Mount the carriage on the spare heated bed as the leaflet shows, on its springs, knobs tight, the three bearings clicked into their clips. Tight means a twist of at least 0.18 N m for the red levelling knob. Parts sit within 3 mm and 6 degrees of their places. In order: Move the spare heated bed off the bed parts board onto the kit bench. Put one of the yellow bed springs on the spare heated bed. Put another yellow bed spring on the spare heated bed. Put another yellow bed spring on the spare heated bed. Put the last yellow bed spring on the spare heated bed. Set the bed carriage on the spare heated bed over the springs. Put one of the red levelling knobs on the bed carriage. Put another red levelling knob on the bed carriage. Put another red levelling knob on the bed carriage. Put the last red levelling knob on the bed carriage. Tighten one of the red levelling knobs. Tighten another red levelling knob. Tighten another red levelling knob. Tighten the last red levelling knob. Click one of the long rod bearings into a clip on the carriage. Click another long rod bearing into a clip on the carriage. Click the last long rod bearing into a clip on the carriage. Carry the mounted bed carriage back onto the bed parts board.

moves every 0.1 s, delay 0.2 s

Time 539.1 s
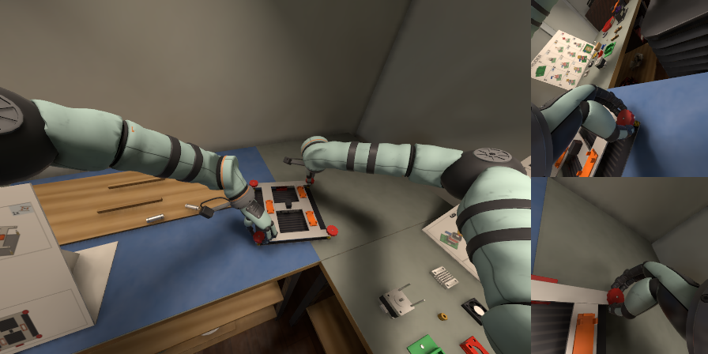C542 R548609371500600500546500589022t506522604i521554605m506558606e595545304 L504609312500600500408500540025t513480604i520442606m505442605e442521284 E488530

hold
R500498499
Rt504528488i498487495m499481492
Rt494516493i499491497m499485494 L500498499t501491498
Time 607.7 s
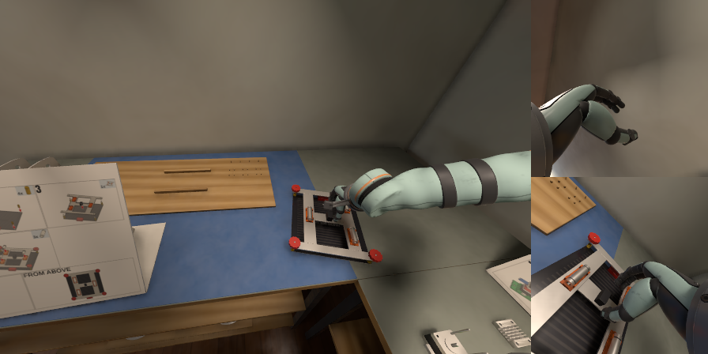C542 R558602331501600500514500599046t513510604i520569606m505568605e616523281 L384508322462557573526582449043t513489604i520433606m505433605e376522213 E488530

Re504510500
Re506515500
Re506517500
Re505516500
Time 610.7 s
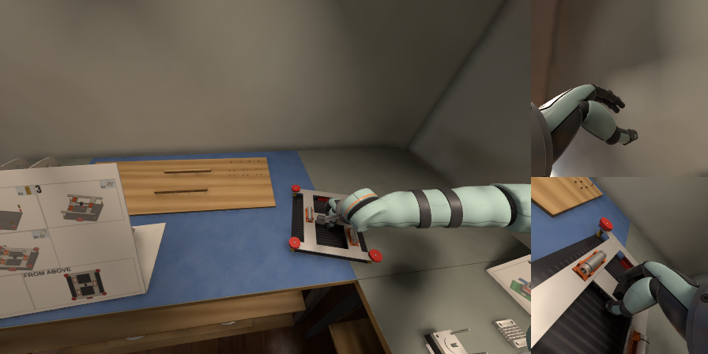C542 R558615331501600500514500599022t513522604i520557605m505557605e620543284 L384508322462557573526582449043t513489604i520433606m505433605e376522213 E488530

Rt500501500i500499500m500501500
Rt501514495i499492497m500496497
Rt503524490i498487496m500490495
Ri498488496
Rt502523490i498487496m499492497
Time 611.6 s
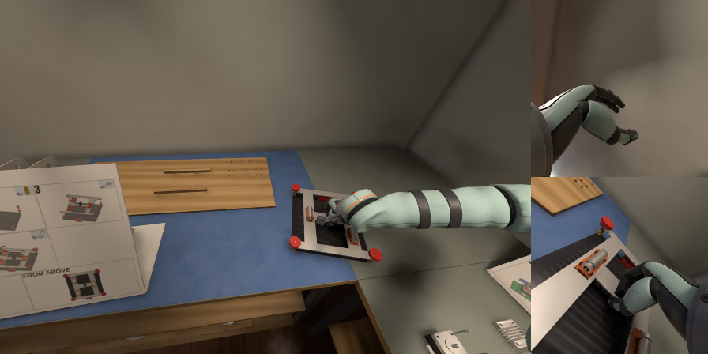C542 R558615331501600500515500599009t513530603i519554604m505549603e620543284 L384508322462557573526582449043t513489604i520433606m505433605e375522212 E488530

Rt502518493i498489497m500495498
Rt502516494i498491497m500496498
R500494499t502513495i499492497m500497499
R500493499t502511496i499493498m500498500
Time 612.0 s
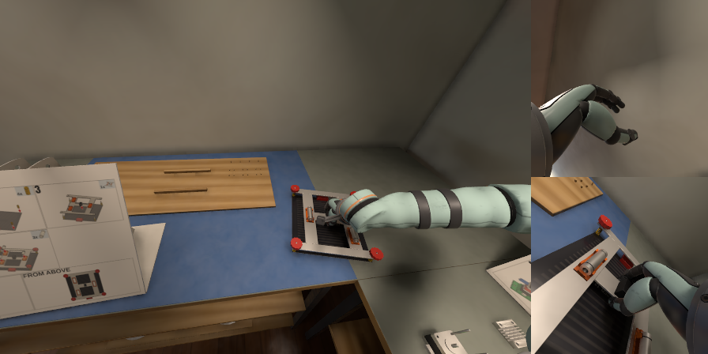C542 R558615331501600500515500599010t513529603i520554605m505549603e620543284 L384508322462557573526582449043t513489604i520433606m505433605e375522212 E488530

R500492499t502510497i499492498m500498500
R499491499t502511496m500497499
R499489498i499491498
R500489498
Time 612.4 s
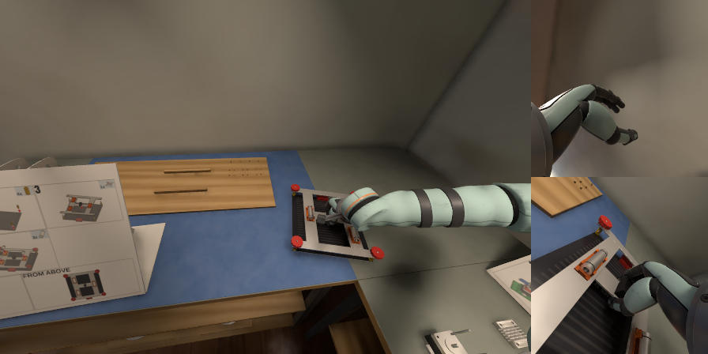C542 R558614331501600500515500599012t513529603i520555605m505551604e620543283 L384508322462557573526582449043t513489604i520433606m505433605e375522212 E488530

R500488499
R500489499
R500492499
hold
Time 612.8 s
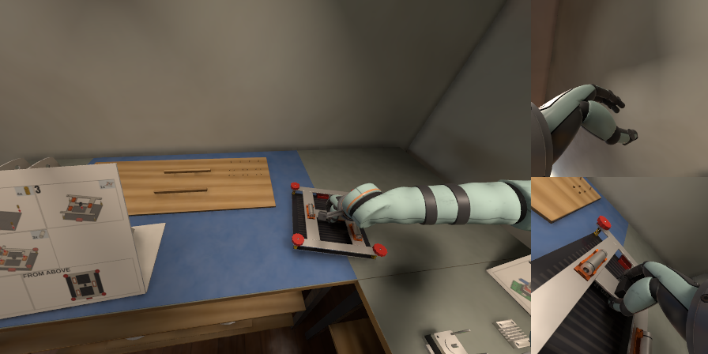C542 R558611331501600500514500599011t513529603i520554605m506551604e620541283 L384508322462557573526582449043t513489604i520433606m505433605e375522212 E488530

hold
hold
hold
hold
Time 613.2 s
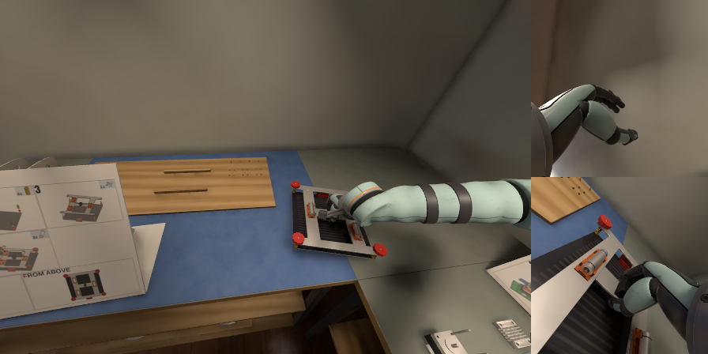C542 R558610331501600500514500599011t513529603i520554605m506551604e620541283 L384508322462557573526582449043t513489604i520433606m505433605e375522212 E488530

hold
hold
hold
hold
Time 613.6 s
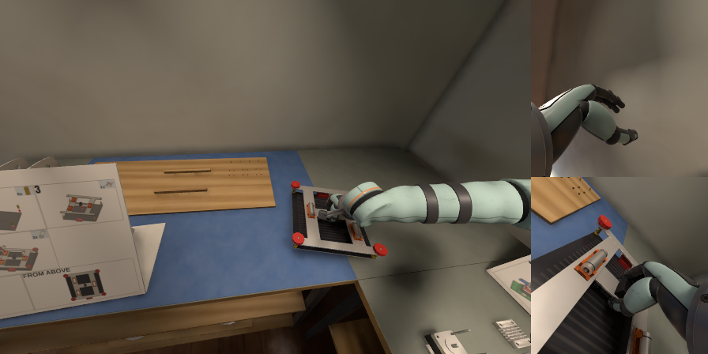C542 R558610331501600500514500599011t513529603i520554605m506551604e620541283 L384508322462557573526582449043t513489604i520433606m505433605e375522212 E488530

hold
hold
hold
Rt502510497
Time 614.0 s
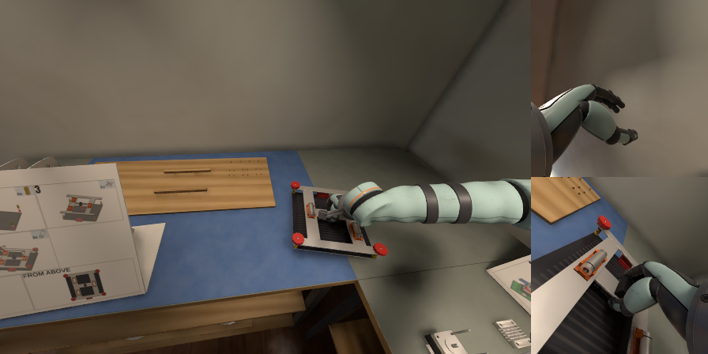C542 R558610331501600500514500599011t513529603i520554605m506551604e620541283 L384508322462557573526582449043t513489604i520433606m505433605e375522212 E488530

hold
R500491499t503518493i498487496m499493497
R500485499t503520491i498486495
R498478499t503522491i498485495m499492496
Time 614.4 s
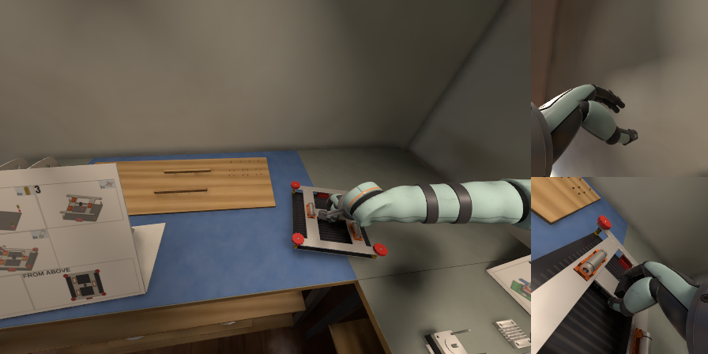C542 R558610331501600500514500599011t513529603i520554605m506550604e620541283 L384508322462557573526582449043t513489604i520433606m505433605e375522212 E488530

R495474500m500493497
R487477507500498500500t502518493
R476485515500496500500t502514494i498487495m500493497
R468492520501496500500
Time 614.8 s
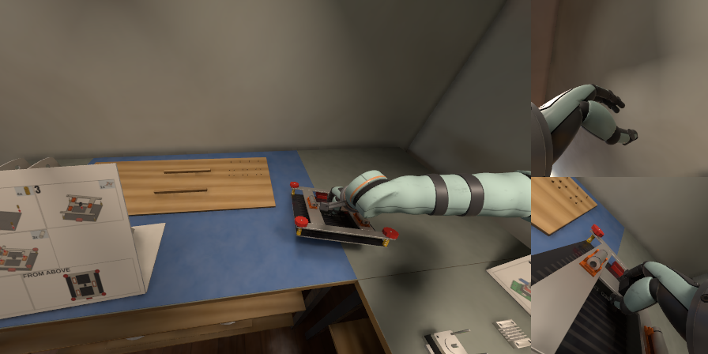C542 R556602332501600500514500599001t514535601i519551604m505547603e621538282 L384508322462557573526582449043t513489604i520433606m505433605e375522212 E488530

R466495522501496500500
R466496521500495500500
R466496520501495500500
R466496520501496501500
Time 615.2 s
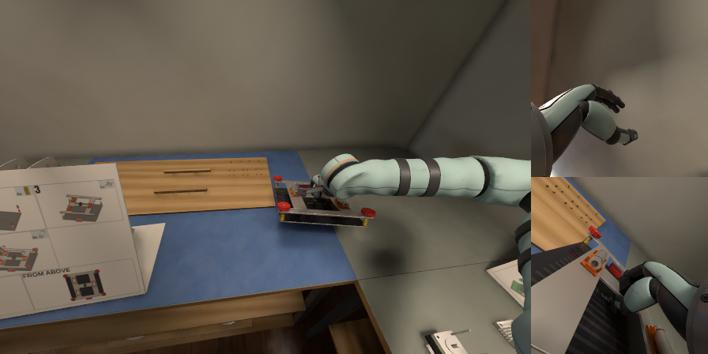C542 R543601341501600499508500600001t514535601i519550604m505547603e612540292 L384508322462557573526582449043t513489604i520433606m505433605e376522212 E488530

R465495521501495501500
R465496521501495500500
R466496521501496500500
R466496521501496501500
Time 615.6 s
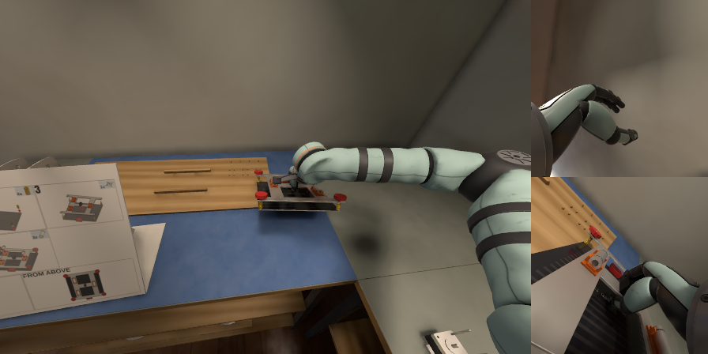C542 R528601351501600499500501600001t514535601i519550603m505547603e599544302 L384508322462557573526582449043t513489604i520433606m505433605e376522212 E488530

R466495521501495501500
R466495521501495501500
R467496521502495501500
R467496521502495501500
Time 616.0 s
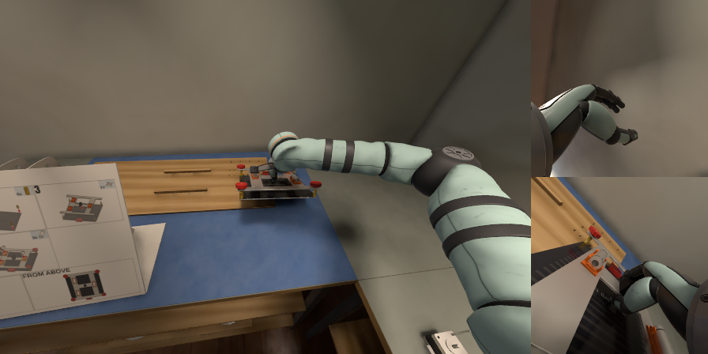C542 R512601361501600499494501600001t514535601i519550603m505547603e585547309 L384508321462557573526582449043t513489604i520433606m505433605e376522212 E488530

R467495521501495500500
R471495518501496500500t501513495m499495498
R479496513502497501500
R489495507
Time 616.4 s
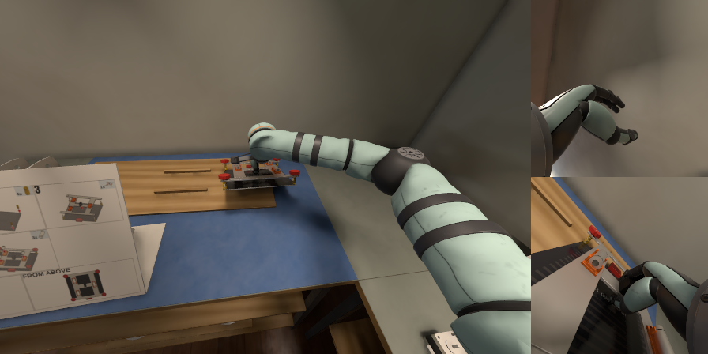C542 R498601371501600499487502599001t514535601i519550603m505547603e569550312 L384508321462557573526582449043t513489604i520433606m505433605e376522212 E488530

hold
hold
hold
hold
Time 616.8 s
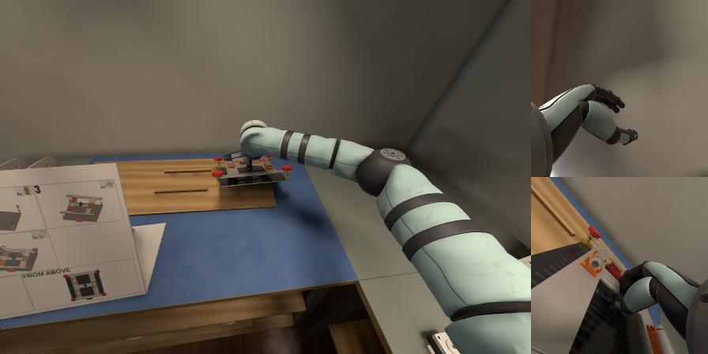C542 R493601374501600500485500599001t513535601i519550603m505547603e562551312 L384508321462557573526582449043t513489604i520433606m505433605e376522212 E488530

hold
hold
hold
hold
hold
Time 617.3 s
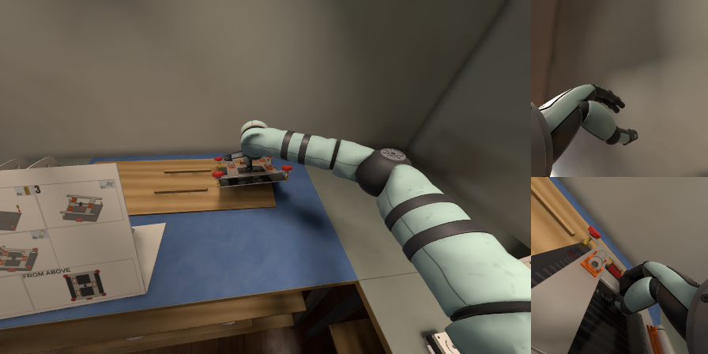C542 R493601374501600500485500599001t513535601i519550603m505547603e562551312 L384508321462557573526582449043t513489604i520433606m505433605e376522212 E488530

R501495498
R502495498
R504495498e501497500 B500500501
R508495499500501500500e503497500 B500501504
R512495500e505499500 B500502507
R516495500500502500500e509500500 B500503510
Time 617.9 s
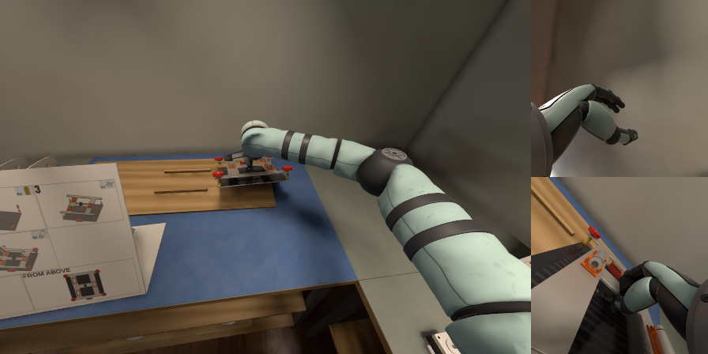C542 R494601374501600500485500599001t513535601i519550603m505547603e563551312 L384508321462557573526582449043t513489604i520433606m505433605e376522212 E488530

R519495500500503500500e512499500 B499504513
R523496500500503500500e515499499 B499504516
R526495500500503500500e517499498 B500505517
R529495500500504500500e518498497 B500505519
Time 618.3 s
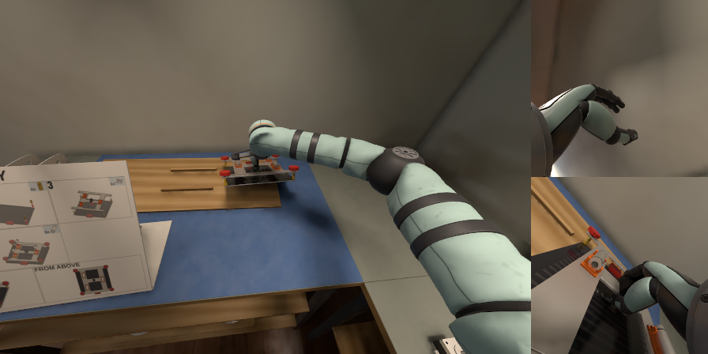C542 R500600374501600500488500599001t512535601i519550603m505547603e568550312 L384508321462557573526582449043t513489604i520433606m505433605e376522211 E488530

R531497500500505500500e519499497 B499506521
R532495500500505500500e520498496 B499506522
R533495499500504500500e521498495 B499506522
R533495499500504500500e521498494 B499506522
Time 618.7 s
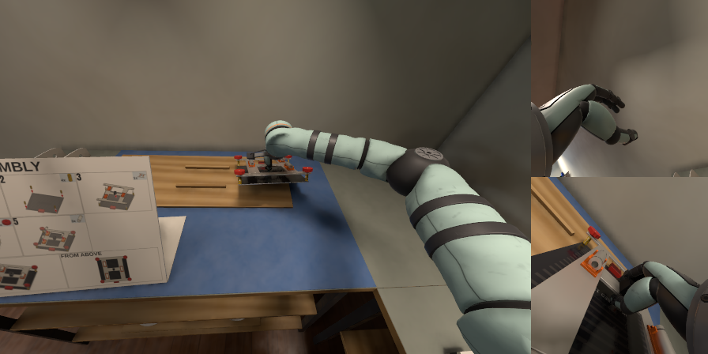C542 R512601375500600500494500600001t512535601i519550603m505547603e577549310 L384508321462557573526582449043t513489604i520433606m505433605e376522211 E488530

R533496498500504500500e519498494 B499506522
R531495498500504500500e518497493 B499506521
R530495497500504500500e517497493 B500506520
R528496496500504500500e516498493 B500505519
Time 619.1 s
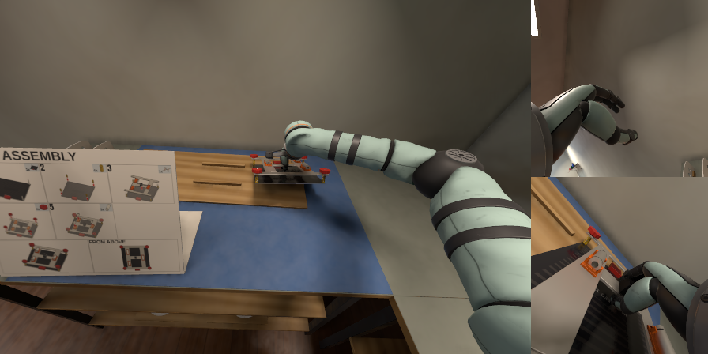C542 R527600375500600500500500600001t512535601i519550603m505547603e588548307 L384508321462557573526582449043t513489604i520433606m505433605e376522212 E488530

R525496497500504499500e513498494 B499504517
R522495498500503499500e510498495 B499504515
R518495497500502500500e509500495 B500504512
R513495497500502500500t502512496i499488496e505499497 B500503509
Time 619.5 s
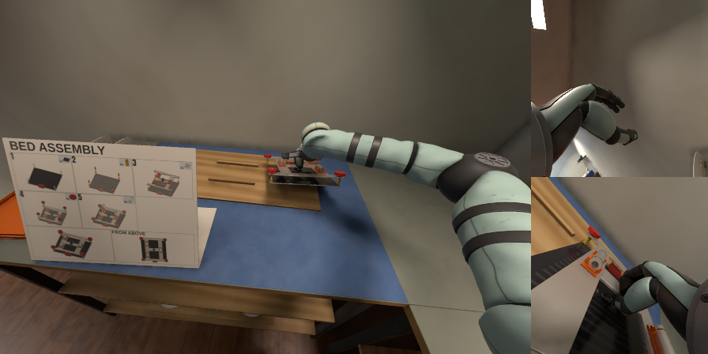C542 R539600374501600500506500600001t512535601i519550603m505547603e596547304 L384508321463557573526582449043t513489604i520433606m505433605e376522211 E488530

R509496498e503498498 B500502507
R505496498e500499500
R504495498500501500500 B500500501
R506495497t503514495i498489496 B500500502
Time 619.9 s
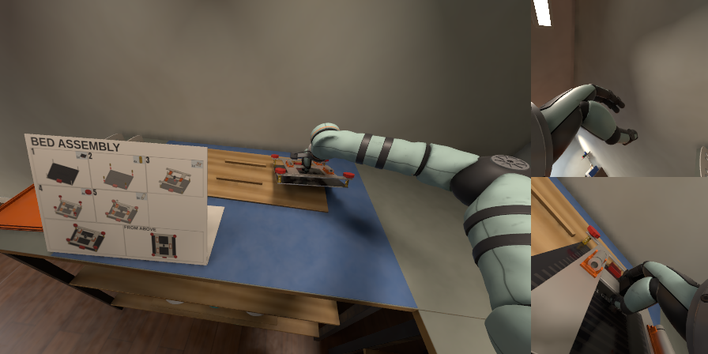C542 R545600374501600500509500600002t512534602i520550604m505547603e600546302 L384508321462557573526582449043t513489604i520433606m505433605e376522212 E488530

R508495496500501500500 B500500505
R509495496500501500500 B500501508
R512495496500502500500 B500501510
R515495495500503500500 B500501512
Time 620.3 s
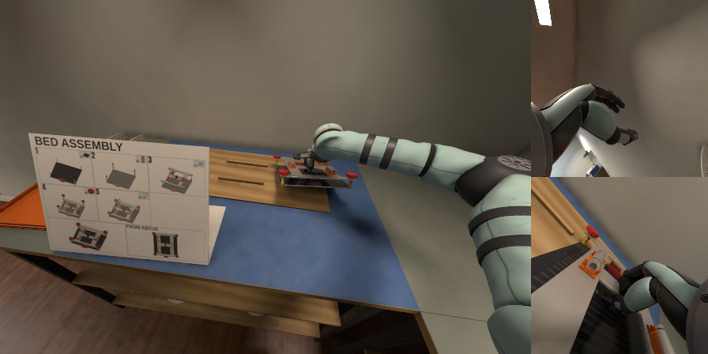C542 R547601373501600500510500599002t512533602i520549604m505547603e601546301 L384508321462557573526582449043t513489604i520433606m505433605e375522212 E488530

R518496494500503500500 B500501514
R521496493500503500500 B500502516
R523495493500504500500 B500502518
R524495492500504500500 B501502519
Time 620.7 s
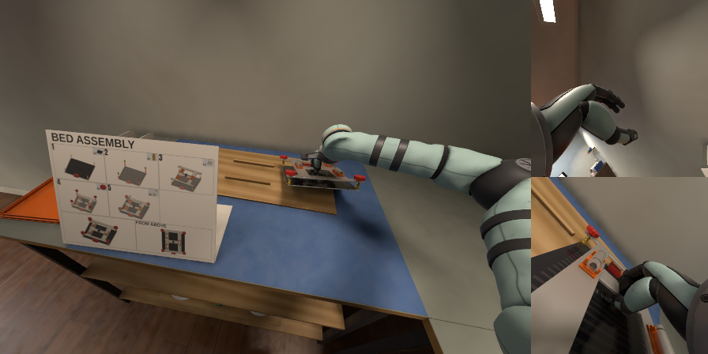C542 R554601372501600500514500599002t513533602i520549604m505547603e605545298 L384508321462557573526582449043t513489604i520433606m505433605e376522212 E488530

R526495491500504500500 B501502521
R528496490500504499500 B500502522
R528495489500505499500 B500502522
R528495488500505500500 B500502523
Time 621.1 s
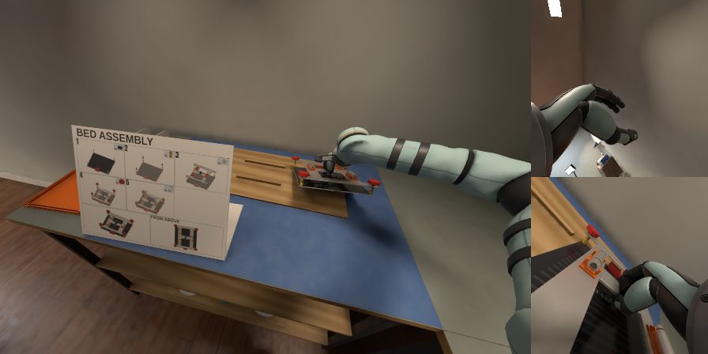C542 R564601369500600499519500598002t513533602i520549604m505547603e612544292 L384508321462557573526582449043t513489604i520433606m505433605e375522212 E488530

R528495488500505500500 B500502523
R528495488500504500500 B500502523
R527495488500504500500 B501503523
R525495488500505500500 B501503522
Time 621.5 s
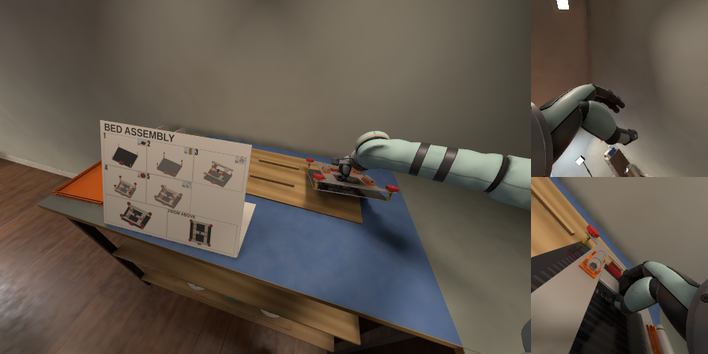C542 R577601364500600500527500596002t513533602i520549604m505547603e618541285 L384508321462557573526582449043t513489604i520433606m505433605e375522212 E488530

R524495488500505499500 B500502520
R522495488500504499500 B500501519
R521495488500503500500 B500502518
R519496489500503500500t503514494i497488495m500495498 B500502517
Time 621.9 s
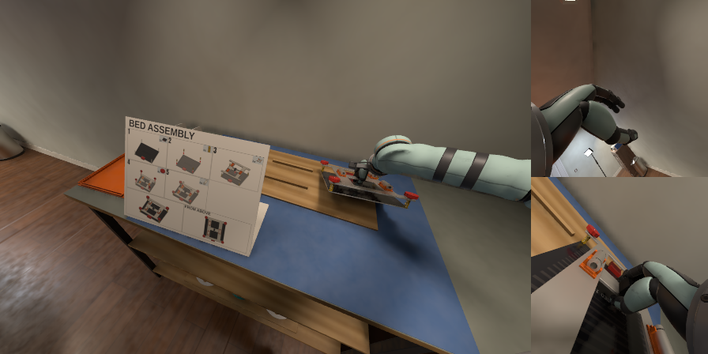C542 R588601360501600500533500594002t513533602i520549604m505547603e624539277 L384508322462557573526582449043t513489604i520433606m505433605e376522212 E488530

R515495490500503500500 B500501514
R513495492500502500500 B501501512
R511495493500502500500 B501501510
R508495495 B500501507
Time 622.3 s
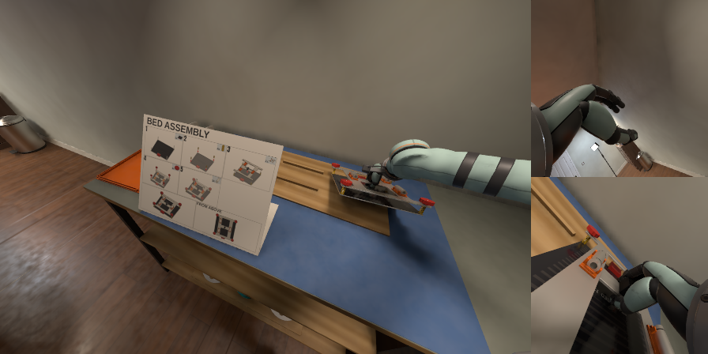C542 R597601356500600499537500593002t513534602i519549604m505547603e626536272 L384508322462557573526582449043t513489604i520433606m505433605e375522212 E488530

R505495496 B500501505
R502495496
hold
hold
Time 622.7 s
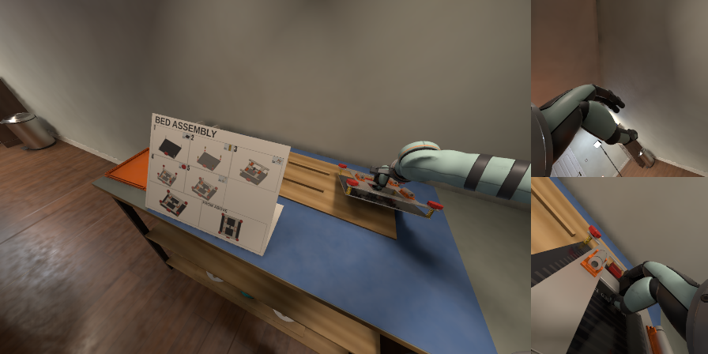C542 R601601354500600499539501592002t513534602i519549603m505546603e627535269 L384508322462557573526582449043t513489604i520433606m505433605e375522212 E488530

hold
hold
hold
hold
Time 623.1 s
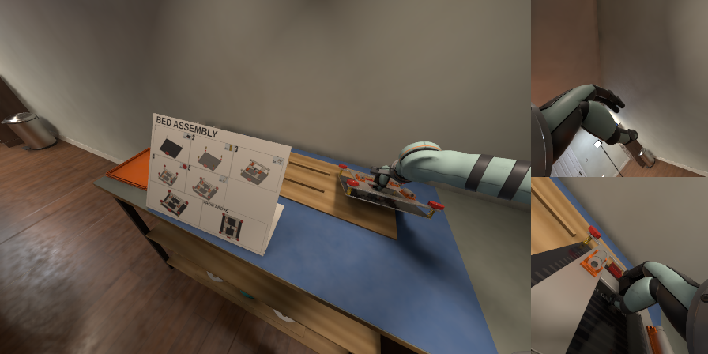C542 R601601353500600499539501592001t513534602i519549603m505546603e627535269 L384508322462557573526582449043t513489604i520433606m505433605e375522212 E488530

hold
R499493498t501510496i499490496m500496498
R499494498t501504499i500496499m500498499
R499492498t501500500i500501500m500501500
R500491499t500501500i499500500m499500500
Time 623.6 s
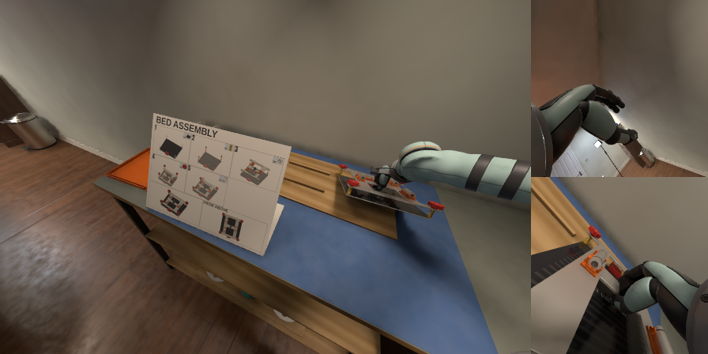C542 R601600353500600499539501592002t513534602i519549603m505546603e627535269 L384508322462557573526582449043t513489604i520433606m505433605e375522212 E488530

R500490499m500499500
R499491498
Ri500497499m500498499
Ri500496499
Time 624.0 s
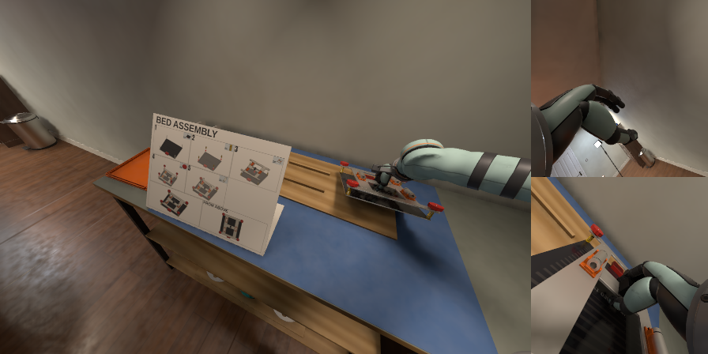C542 R601599353500600499539501592007t513531603i519552604m505548604e627534269 L384508322462557573526582449043t513489604i520433606m505433605e375522212 E488530

Rt500505498m500497498
Ri500495499
Rt501506498m500496498
Rt501507497i499495498
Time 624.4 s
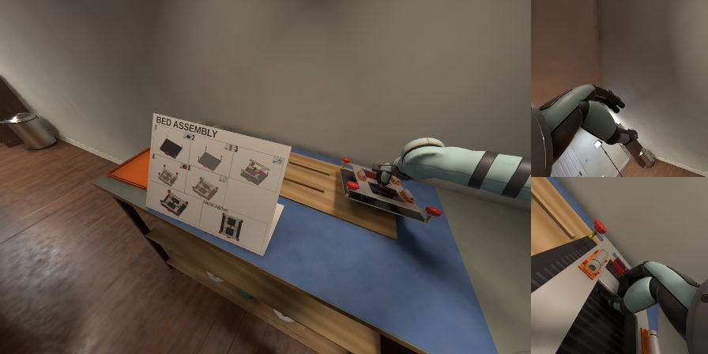C542 R601598353500600499539501592008t513530603i519552604m505549604e627534268 L384508322462557573526582449043t513489604i520433606m505433605e375522212 E488530

Ri499494498
Rt501508498m499496498
Rt501504499i500499500m500499500
Rt500498501i500501500
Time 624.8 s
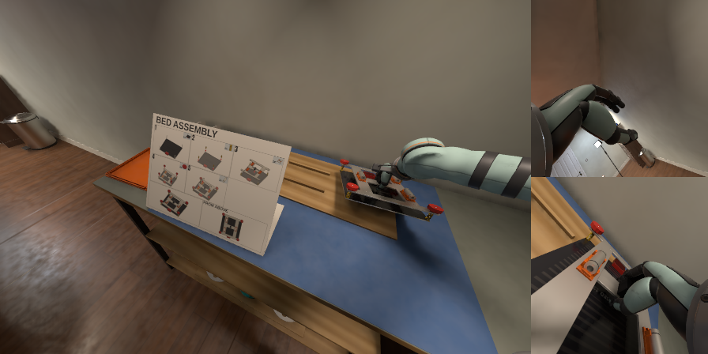C542 R601598353500600499539501592006t513531602i520551604m505548604e627534268 L384508322462557573526582449043t513489604i520433606m505433605e375522212 E488530

Rt500501500i500499500
Rt500504499i499497499m500497498
Rt500504499i499497500m500498499
hold
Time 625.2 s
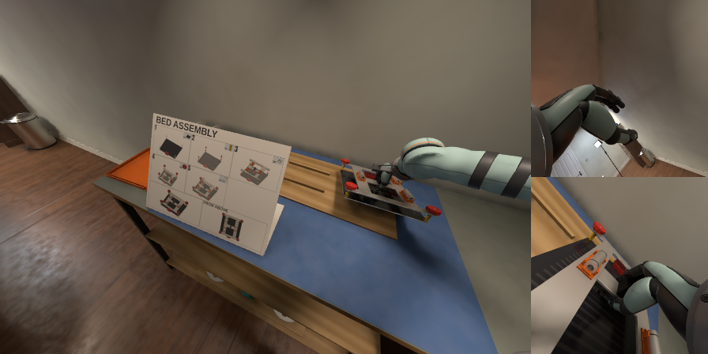C542 R601598353500600499539501592010t513529603i520553605m505549605e627534268 L384508322462557573526582449043t513489604i520433606m505433605e375522212 E488530

Ri500498500
Rt500502500i500498499
Rt500501500i500499499m500499499
Rt500500501
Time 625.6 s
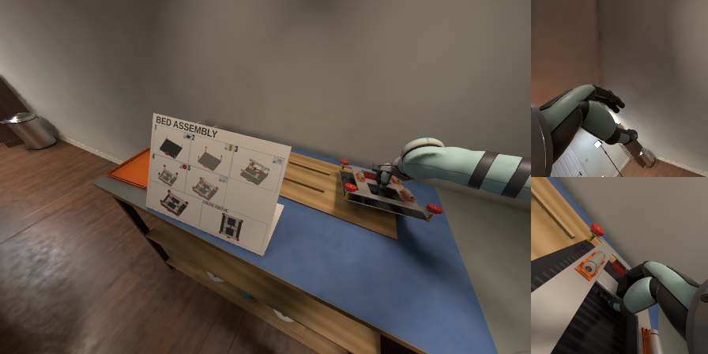C542 R601598353500600499539501592010t513529603i519553605m506549605e627534268 L384508322462557573526582449043t513489604i520433606m505433605e375522212 E488530

Rm499500500
Rt501502500i500499500m500499500
Rt501502499i500499500
Rt501502499i500499500m500499499
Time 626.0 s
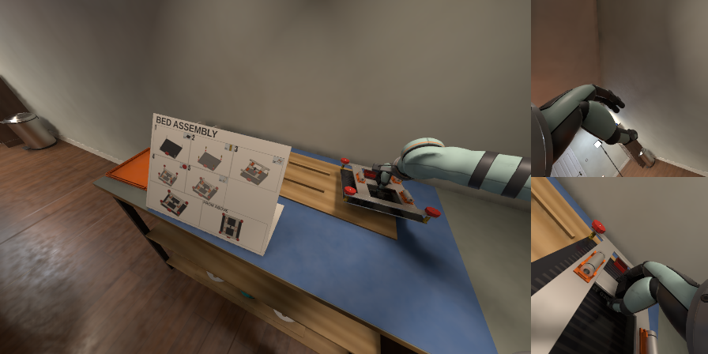C542 R601598353500600499539501592014t513526604i520554605m505550605e627534268 L384508322462557573526582449043t513489604i520433606m505433605e375522212 E488530

Rt500502499m500499499
hold
Rt500505498m500498499
Rt500509498i500496499m500496499
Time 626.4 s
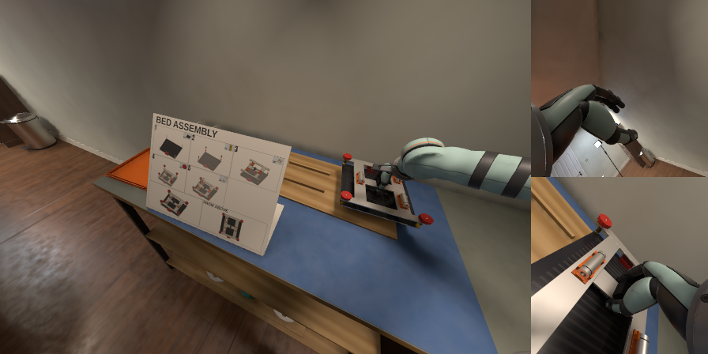C542 R601598353500600499539501592017t513524605i520555605m506552606e627534268 L384508322462557573526582449043t513489604i520433606m505433605e375522212 E488530

Rt501511497m500496498
Rt501513497i499494499m499495498
Rt501511497
Rt501510497i499495499
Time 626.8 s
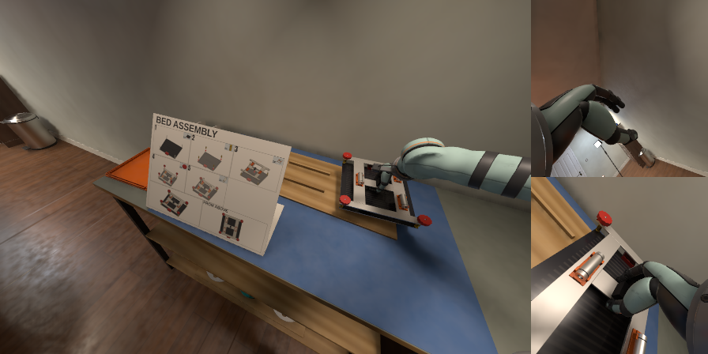C542 R601598353500600499539501592017t513525604i520556605m506552606e627534268 L384508322462557573526582449043t513489604i520433606m505433605e375522212 E488530

Rt501508498i499496499
Rt501507498m500497499
Rt501506498
Ri500496499
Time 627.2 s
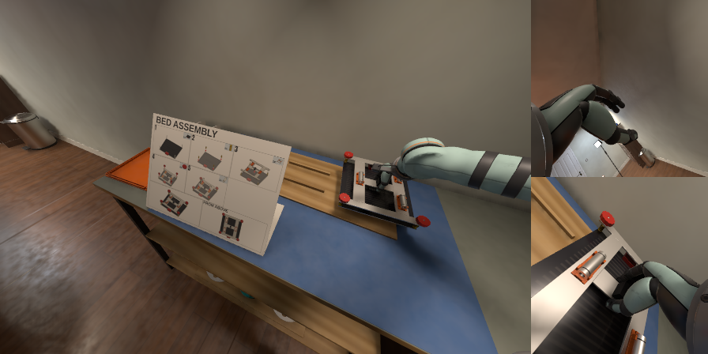C542 R601598353500600499539501592016t513525604i520556606m505551605e627534268 L384508322462557573526582449043t513489604i520433606m505433605e375522212 E488530

hold
Rt501509498
Rt501511497m500496498
Ri499495499
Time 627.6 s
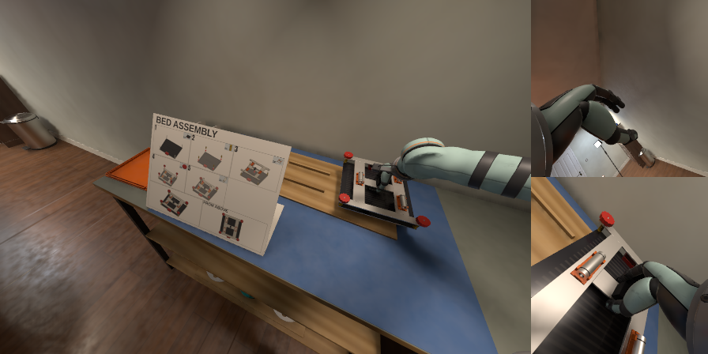C542 R601598353500600499539501592017t513524604i520556606m505551606e627534268 L384508322462557573526582449043t513489604i520433606m505433605e375522212 E488530

Rt500510497
hold
Rt500509498
hold
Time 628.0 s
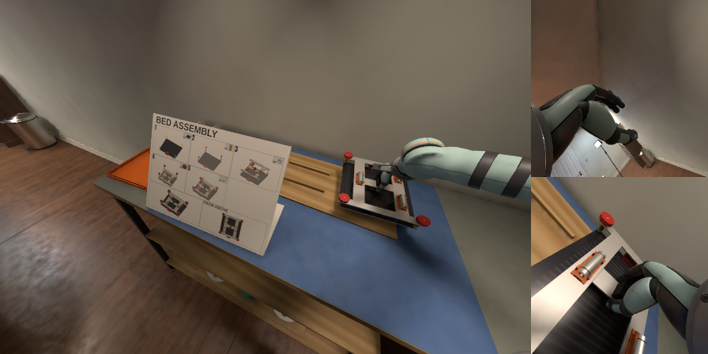C542 R601598353500600499539501592016t513525604i520556606m505551605e627534268 L384508322462557573526582449043t513489604i520433606m505433605e375522212 E488530

hold
Rt501509498i500496499m500497499
Rt501508498i500497499
Rt501507498m500498499
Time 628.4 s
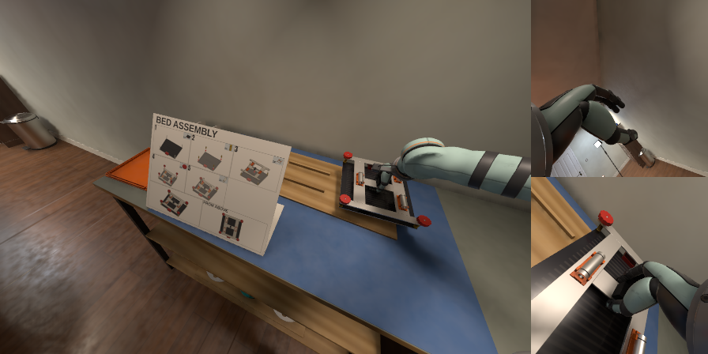C542 R601598353500600499539501592016t513525604i520555606m505551605e627534268 L384508322462557573526582449043t513489604i520433606m505433605e375522212 E488530

Rt501506498
Rt501505498i499497499m500498499
hold
Rt501509498m500497499
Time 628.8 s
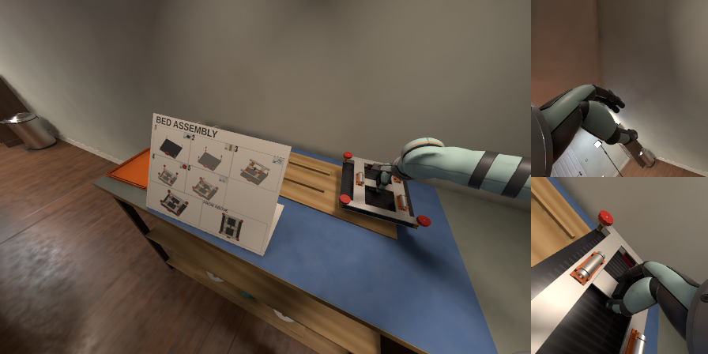C542 R601598353500600499539501592017t513524604i520556606m506552606e627534268 L384508322462557573526582449043t513489604i520433606m505433605e375522212 E488530

Rt501513497i500495499m499495498
Rt501517495i499493498m499493497
Rt501515495
Rt501512496m500494498
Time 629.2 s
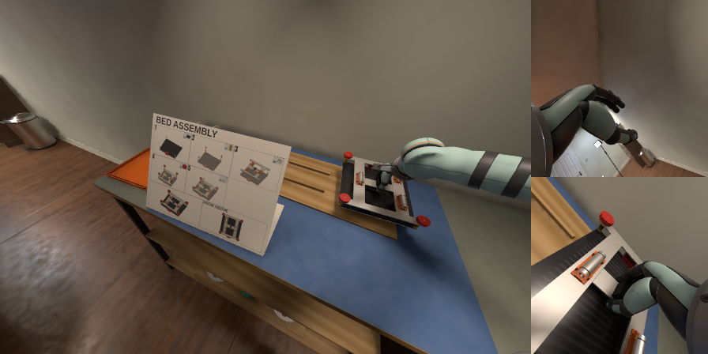C542 R601598353500600499539501592016t513525604i520556605m506552606e627534268 L384508322462557573526582449043t513489604i520433606m505433605e375522212 E488530

Rm500495498
Rt501511497i500495499
Rt501511497
hold
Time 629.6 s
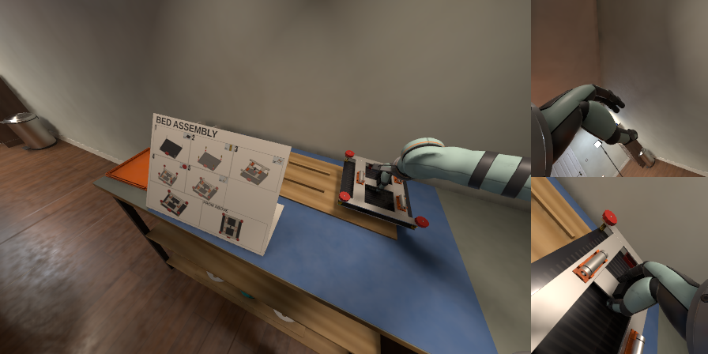C542 R601598353500600499539501592015t513526604i519555605m505551605e627534268 L384508322462557573526582449043t513489604i520433606m505433605e375522212 E488530

Rt501510497m500496499
hold
Rt500509497i499496499m500497499
hold
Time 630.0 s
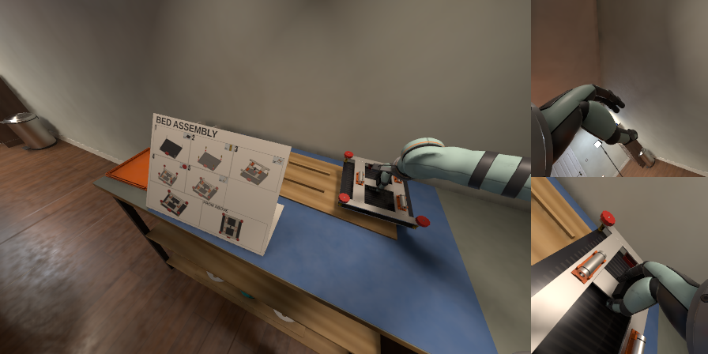C542 R601598353500600499539501592015t513525604i520556605m505551605e627534268 L384508322462557573526582449043t513489604i520433606m505433605e375522212 E488530

Rt500508498
hold
Rt501510497m500495498
hold
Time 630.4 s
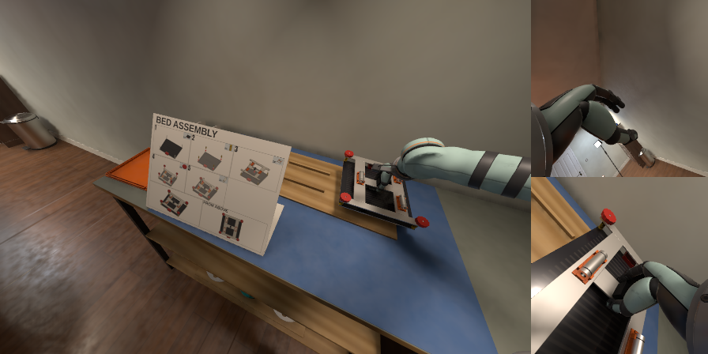C542 R601598353500600499539501592016t513525604i520556605m506552606e627534268 L384508322462557573526582449043t513489604i520433606m505433605e375522212 E488530

hold
hold
hold
hold
